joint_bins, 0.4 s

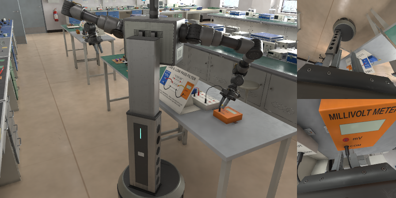R joints 60 69 -113 96 -62 17 -38, 187 -460 79, -54 34 -77, -52 -86 -1, 21. L joints 42 119 -58 122 -70 38 -4, 178 531 372, -11 -43 -90, 97 -26 1, 30. Torso joints 916. Base. Camera -1416 -629 838, 83 38 -42, 41 -91 -1

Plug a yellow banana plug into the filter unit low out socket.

159 175 149 178 112 120 114 67 128 128 128 128 128 128 128 69 128 128 128 128
